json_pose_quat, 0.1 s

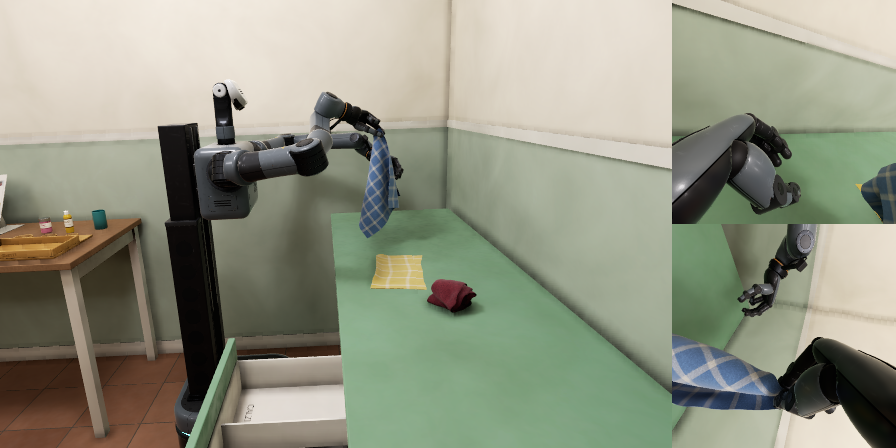R 599 8 1222, 79 -31 -53, 38 92 4, 0, tips 16 40 124, 24 50 125, 6 47 124, -14 43 56. L 676 229 1036, -1 -76 -65, -100 2 0, 32, tips 17 -22 123, 26 -71 125, 6 -70 124, -13 -41 66. Base. Camera 366 -1622 1338, 4 96 -26, 100 -5 -4
{"right": {"position": [0.599, 0.008, 1.222], "rotation": [0.479, 0.179, 0.856, -0.078], "gripper": 0.000, "thumb": [0.016, 0.040, 0.124], "index": [0.024, 0.050, 0.125], "middle": [0.006, 0.047, 0.124], "ring": [-0.014, 0.043, 0.056]}, "left": {"position": [0.676, 0.229, 1.036], "rotation": [0.299, 0.637, -0.647, 0.294], "gripper": 0.032, "thumb": [0.017, -0.022, 0.123], "index": [0.026, -0.071, 0.125], "middle": [0.006, -0.070, 0.124], "ring": [-0.013, -0.041, 0.066]}, "base": [0.000, 0.000, 0.000]}

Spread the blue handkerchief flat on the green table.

{"right": {"position": [0.602, 0.011, 1.223], "rotation": [0.535, 0.130, 0.832, -0.066], "thumb": [0.020, 0.064, 0.115], "index": [0.023, 0.038, 0.120], "middle": [0.006, 0.037, 0.119], "ring": [-0.013, 0.043, 0.056]}, "left": {"gripper": 0.031, "index": [0.026, -0.070, 0.124], "middle": [0.006, -0.071, 0.124]}}
